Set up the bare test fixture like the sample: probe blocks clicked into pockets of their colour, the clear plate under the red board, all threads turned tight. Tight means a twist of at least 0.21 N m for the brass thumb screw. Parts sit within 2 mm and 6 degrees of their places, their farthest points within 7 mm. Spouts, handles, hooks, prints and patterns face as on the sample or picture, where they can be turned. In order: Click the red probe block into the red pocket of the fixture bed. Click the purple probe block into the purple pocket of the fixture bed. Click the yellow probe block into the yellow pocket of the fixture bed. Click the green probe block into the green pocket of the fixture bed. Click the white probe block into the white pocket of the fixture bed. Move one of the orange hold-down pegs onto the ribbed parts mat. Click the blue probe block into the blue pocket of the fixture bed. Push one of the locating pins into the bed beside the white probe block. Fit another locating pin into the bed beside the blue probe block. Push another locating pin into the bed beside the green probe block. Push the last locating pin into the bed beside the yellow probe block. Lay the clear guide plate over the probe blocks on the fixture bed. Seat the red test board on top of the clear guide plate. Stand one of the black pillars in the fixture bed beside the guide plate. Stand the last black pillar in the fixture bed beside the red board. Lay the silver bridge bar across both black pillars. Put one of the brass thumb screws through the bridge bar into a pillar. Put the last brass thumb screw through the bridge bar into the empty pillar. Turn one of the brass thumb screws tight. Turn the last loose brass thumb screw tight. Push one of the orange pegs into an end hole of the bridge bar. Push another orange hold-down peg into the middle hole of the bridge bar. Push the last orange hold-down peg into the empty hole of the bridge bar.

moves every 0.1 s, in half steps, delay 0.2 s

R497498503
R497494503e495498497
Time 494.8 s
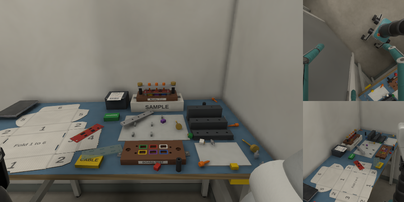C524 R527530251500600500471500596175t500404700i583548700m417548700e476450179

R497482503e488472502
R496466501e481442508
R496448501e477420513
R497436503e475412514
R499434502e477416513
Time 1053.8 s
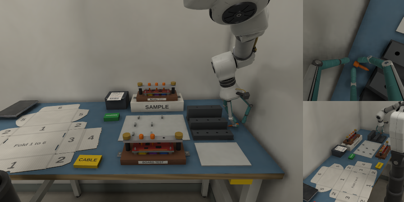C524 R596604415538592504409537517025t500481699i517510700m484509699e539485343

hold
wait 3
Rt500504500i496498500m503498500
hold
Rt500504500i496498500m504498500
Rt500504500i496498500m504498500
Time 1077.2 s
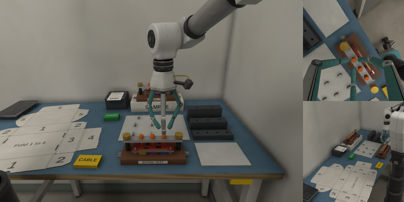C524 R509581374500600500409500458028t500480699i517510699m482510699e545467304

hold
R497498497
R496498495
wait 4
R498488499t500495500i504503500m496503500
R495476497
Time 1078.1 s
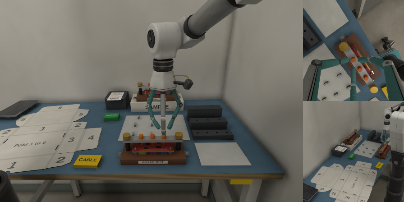C524 R509581374500600500409500458028t500480699i517510699m482510699e545467304

R494458493m497502500
R490442488
R484430480e493492448
R479426473e491492442
R478434469e490496447
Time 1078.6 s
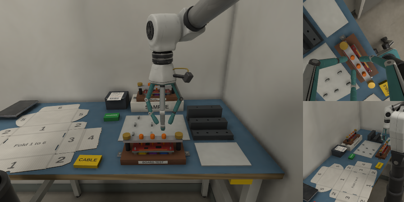C524 R508574373500600500409500458037t500475699i521513699m478512699e544466301

R479448471
R484468480
hold
hold
hold
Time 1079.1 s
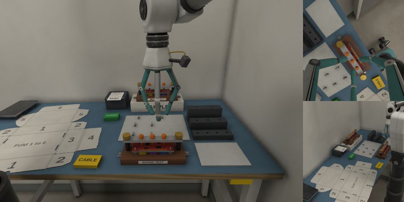C524 R505563368500600500409501458037t500475699i521513699m478512699e543465292

R498498499
hold
hold
hold
hold
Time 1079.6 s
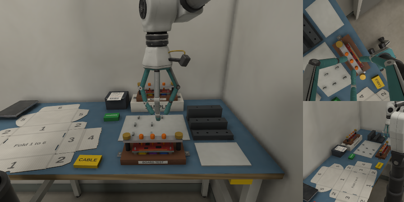C524 R505563368500600500409500458037t500475699i521513699m478512699e543464292

hold
hold
hold
hold
hold
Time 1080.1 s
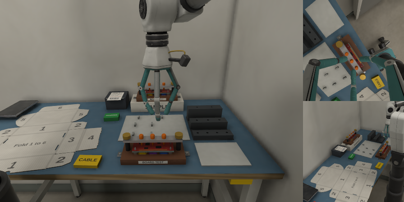C524 R505563368500600500409500458037t500475699i521513699m478512699e543464292

done
